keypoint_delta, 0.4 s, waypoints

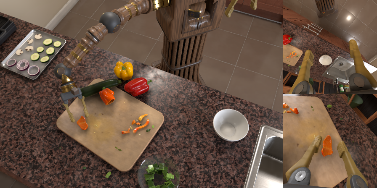R -309 1044 533, 30 60 -74, -92 -3 -39, 46. L 371 741 844, 0 100 0, 94 0 33, 100. Camera 1123, -3 85 52, 100 3 0

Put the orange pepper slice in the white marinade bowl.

R509539483499499499498500500 L500500500500500500500500500
